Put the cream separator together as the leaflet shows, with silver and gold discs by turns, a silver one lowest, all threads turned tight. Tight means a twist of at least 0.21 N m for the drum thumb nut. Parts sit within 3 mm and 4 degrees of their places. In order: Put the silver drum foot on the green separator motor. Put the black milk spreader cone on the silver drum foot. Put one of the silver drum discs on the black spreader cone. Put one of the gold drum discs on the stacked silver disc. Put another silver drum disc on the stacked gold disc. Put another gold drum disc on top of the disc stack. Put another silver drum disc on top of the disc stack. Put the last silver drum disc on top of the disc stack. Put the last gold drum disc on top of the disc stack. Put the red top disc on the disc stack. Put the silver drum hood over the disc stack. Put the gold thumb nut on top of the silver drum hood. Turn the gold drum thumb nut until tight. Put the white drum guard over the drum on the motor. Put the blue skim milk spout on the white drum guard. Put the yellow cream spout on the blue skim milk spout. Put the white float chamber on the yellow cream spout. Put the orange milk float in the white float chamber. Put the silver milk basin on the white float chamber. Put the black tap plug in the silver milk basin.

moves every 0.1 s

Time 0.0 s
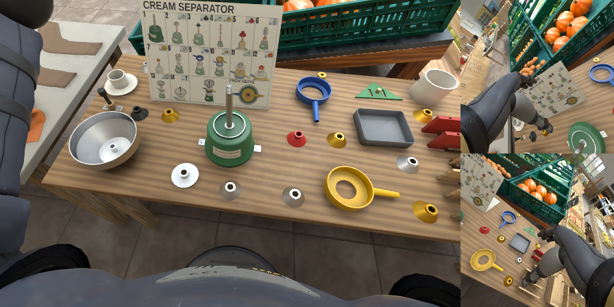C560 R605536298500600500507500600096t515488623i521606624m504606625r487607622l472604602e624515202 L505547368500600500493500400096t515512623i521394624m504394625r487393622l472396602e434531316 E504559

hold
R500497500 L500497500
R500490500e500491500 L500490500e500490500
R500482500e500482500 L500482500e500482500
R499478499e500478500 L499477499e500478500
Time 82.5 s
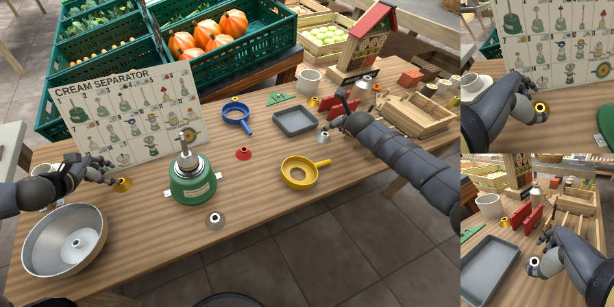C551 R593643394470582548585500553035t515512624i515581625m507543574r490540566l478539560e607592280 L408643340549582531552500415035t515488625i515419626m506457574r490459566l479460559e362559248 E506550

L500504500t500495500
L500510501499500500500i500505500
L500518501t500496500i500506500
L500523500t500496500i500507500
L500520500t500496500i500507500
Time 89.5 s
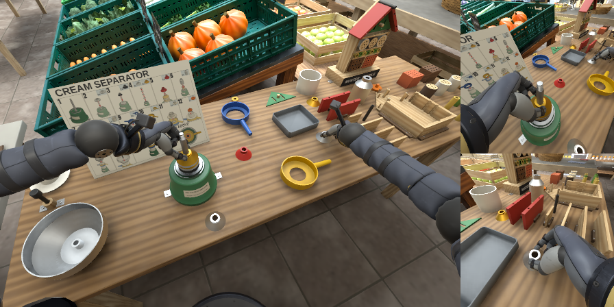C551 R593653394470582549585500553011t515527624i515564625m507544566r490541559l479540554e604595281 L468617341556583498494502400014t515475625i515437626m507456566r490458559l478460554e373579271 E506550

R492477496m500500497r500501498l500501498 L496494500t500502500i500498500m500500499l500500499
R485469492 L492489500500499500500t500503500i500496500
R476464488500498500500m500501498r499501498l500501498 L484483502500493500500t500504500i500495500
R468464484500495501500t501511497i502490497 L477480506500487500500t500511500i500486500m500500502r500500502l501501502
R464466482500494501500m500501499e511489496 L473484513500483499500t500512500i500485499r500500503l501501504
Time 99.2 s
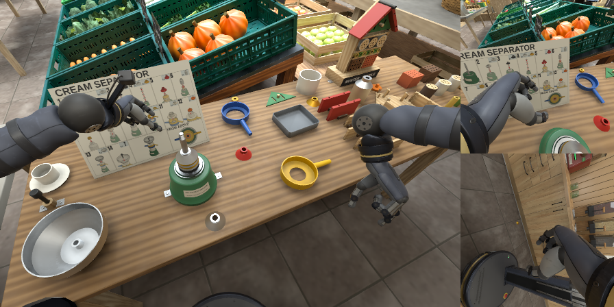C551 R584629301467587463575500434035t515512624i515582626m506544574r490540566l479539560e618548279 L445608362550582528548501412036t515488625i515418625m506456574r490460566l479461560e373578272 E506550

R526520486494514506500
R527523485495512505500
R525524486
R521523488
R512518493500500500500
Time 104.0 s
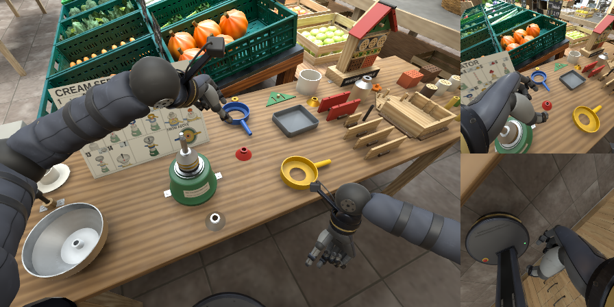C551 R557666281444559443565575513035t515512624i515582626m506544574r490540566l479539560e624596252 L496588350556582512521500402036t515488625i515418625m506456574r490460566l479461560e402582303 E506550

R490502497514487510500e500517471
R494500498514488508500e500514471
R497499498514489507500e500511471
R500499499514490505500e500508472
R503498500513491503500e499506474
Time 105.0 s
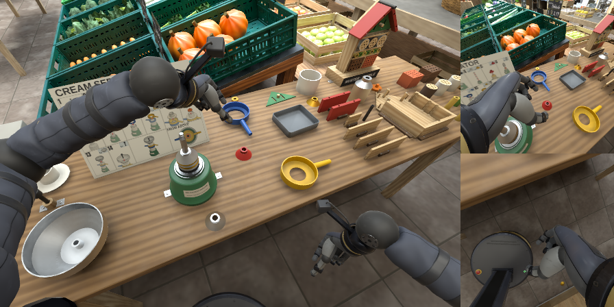C551 R558665281454575453540565565035t515512624i515582626m506544574r490540566l479539560e623604226 L496588350556582512521500402036t515488625i515418625m506456574r490460566l479461560e402582303 E506550

R505498500505497499500e499501490
R503498500503498499500e500500493
R502499499
hold
R500500500
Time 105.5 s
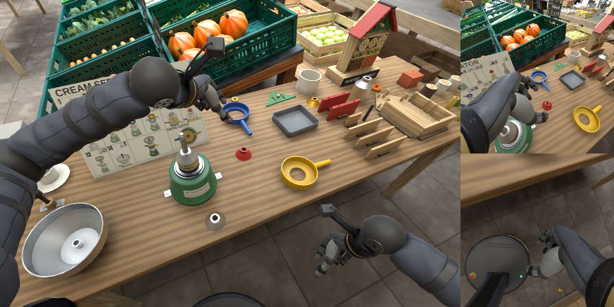C551 R559665281456578456538561569035t515512624i515582626m506544574r490540566l479539560e623604223 L496588350556582512521500402036t515488625i515418625m506456574r490460566l479461560e402582303 E506550

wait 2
B500500499
R500500500501499500500 B498500494
B495500485
R500500499500500500500 B491500475
L502499498 B488500466
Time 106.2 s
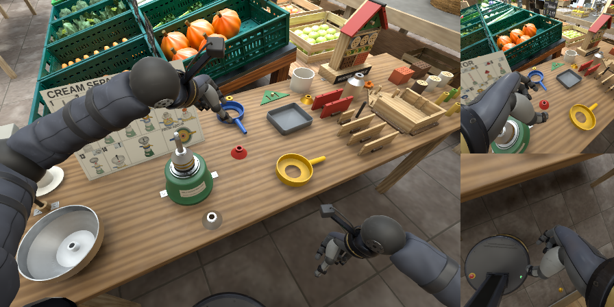C551 R559665281457578456538561570035t515512624i515582626m506544574r490540566l479539560e623604222 L496588349556582512521500402036t515488625i515418625m506456574r490460566l479461560e402582302 E506550

R501500499 B485501457
B483501449
B481501442
B478501437
R500499499 B476502431
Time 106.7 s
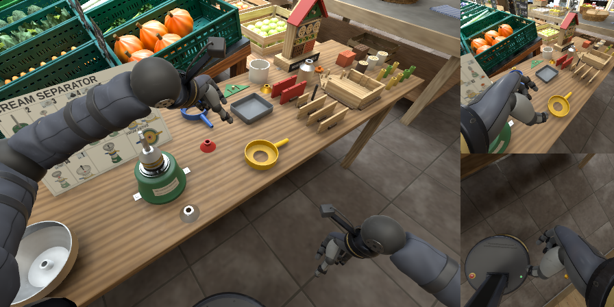C551 R560665281456578455538561570035t515512624i515582626m506544574r490540566l479539560e623604222 L496588349556582512521500402036t515488625i515418625m506456574r490460566l479461560e402582302 E506550

L501499499 B474502426
L501499499500501500500 B473502423
B473502421
L499500500 B472502419
R500500500 B472502418
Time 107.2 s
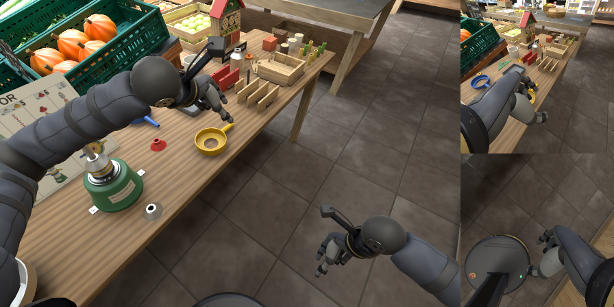C551 R560665281456578456538561570035t515512624i515582626m506544574r490540566l479539560e623604223 L497588349556582511520500402036t515488625i515418625m506456574r490460566l479461560e402582303 E506550

B472502419
R500500499 B473502421
B474502425
B475502429
B477502434
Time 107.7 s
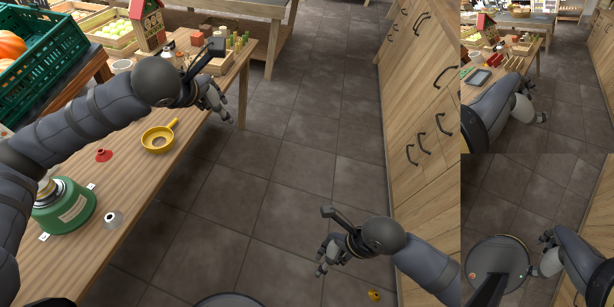C551 R560665281456578456538561570035t515512624i515582626m506544574r490540566l479539560e623604223 L497588350556582511520500402036t515488625i515418625m506456574r490460566l479461560e402582303 E506550

B479502440
L499500500 B482502447
R499500501 B484501455
B487501463
B490501471
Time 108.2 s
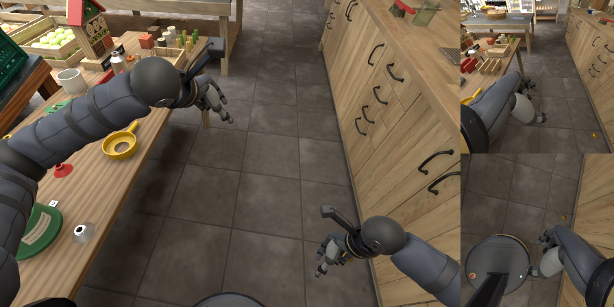C551 R559665281456578456538561570035t515512624i515582626m506544574r490540566l479539560e623604223 L496588350556582511520500402036t515488625i515418625m506456574r490460566l479461560e402582303 E506550

L498500500 B493501479
B496501489
R499500501 L499500501500499500500 B501501494
B508501489
B515500477
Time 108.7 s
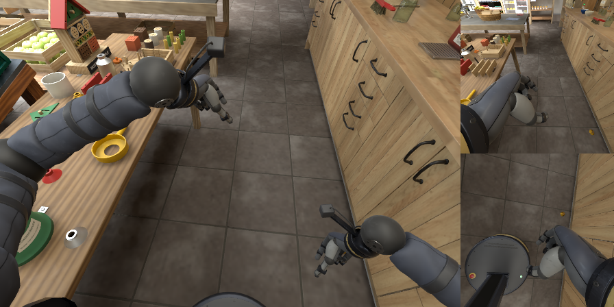C551 R559665281456578456538560570035t515512624i515582626m506544574r490540566l479539560e624604224 L496588350556582512521500402036t515488625i515418625m506456574r490460566l479461560e402582304 E506550

B523500463
R502501501 B531499453
L502501501 B538499443
L502501502500501500500 B543498434
B547497426
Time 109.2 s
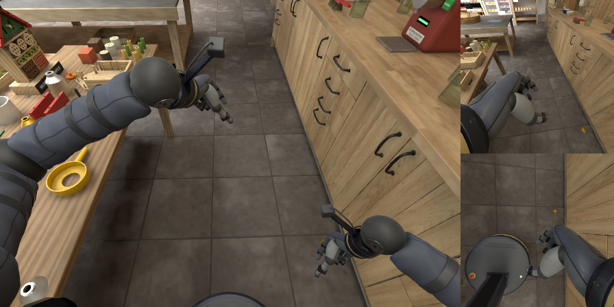C551 R560665281456578456538561570035t515512624i515582626m506544574r490540566l479539560e624604223 L496588350556582512520500402036t515488625i515418625m506456574r490460566l479461560e402582303 E506550

R501500500 B551496420
B554495418
B556495417
B557495418
B556495420
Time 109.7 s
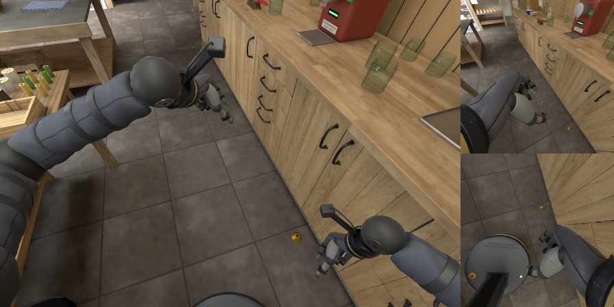C551 R560665281456578456538561570035t515512624i515582626m506544574r490540566l479539560e624604222 L497588350556582511520500402036t515488625i515418625m506456574r490460566l479461560e402582303 E506550

L501500499 B554495423
B550496429
B546496436
B541497443
L499499498 B535497452
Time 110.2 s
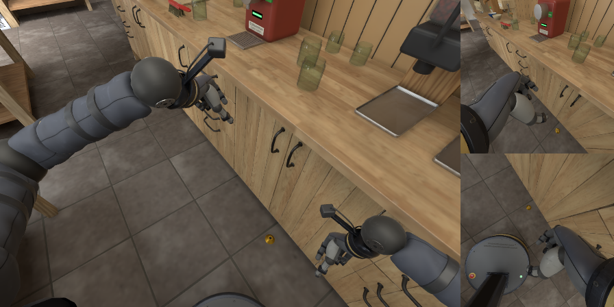C551 R560665281456578456538561570035t515512624i515582626m506544574r490540566l479539560e623604222 L497589349556582511520500402036t515488625i515418625m506456574r490460566l479461560e402582302 E506550

B528498463
B520498474
R499499499 L498499498 B512498485
R498499499 L497499498
hold
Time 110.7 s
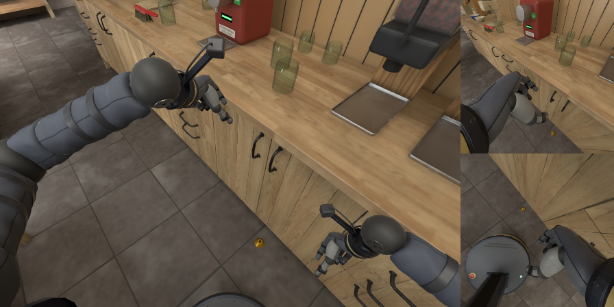C551 R559665281456578455538561570035t515512624i515582626m506544574r490540566l479539560e623604222 L496589349556582511520500402036t515488625i515418625m506456574r490460566l479461560e402582302 E506550

hold
hold
hold
hold
hold
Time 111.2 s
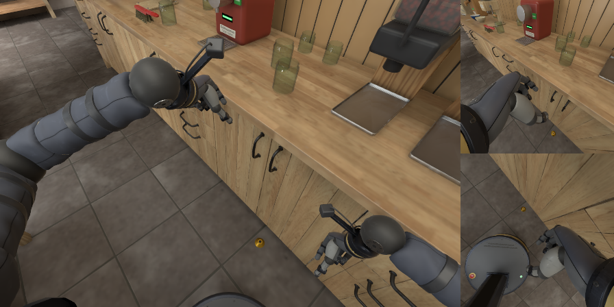C551 R559665281456578456538561570035t515512624i515582626m506544574r490540566l479539560e623604223 L496589349556582511520500402036t515488625i515418625m506456574r490460566l479461560e402583302 E506550

hold
B500500500
R500502500 L500502500
R500506500e500506500 L500506500e500506500
R500510500e500511500 L500510500e500511500
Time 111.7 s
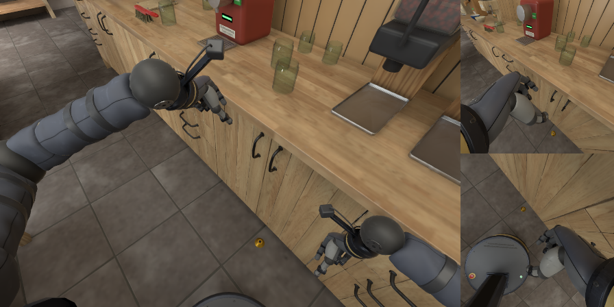C551 R559665281456578456538561570035t515512624i515582626m506544574r490540566l479539560e623604223 L496589349556582512520500402036t515488625i515418625m506456574r490460566l479461560e402583302 E506550

R500513500e500514500 L500513500e500514501
R500516500e500517500 L500516500e500517500
R500520500e500520500 L500520500e500520500
R500524500e500522500 L500524500e499522499
R500527500e499523500 L500527500e499524498
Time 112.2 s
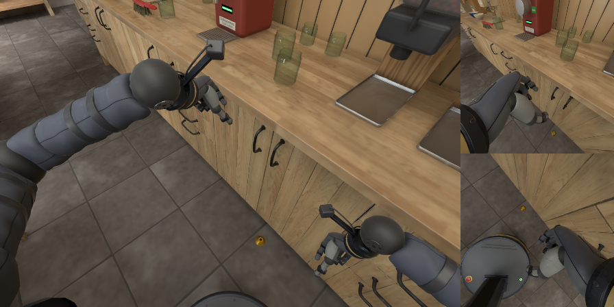C551 R559666281456578456538561570035t515512624i515582626m506544574r490540566l479539560e623604223 L496589349556582512520500402036t515488625i515418625m506456574r490460566l479461560e402583302 E506550

R500525500e499523499 L500525500e500524499
R500521500e500521500 L500521500e500522500
R500519500e500521500 L500519500e500520500
R500520500e500520500 L500520500e500520500
R500521500e500520500 L500521500e500520500
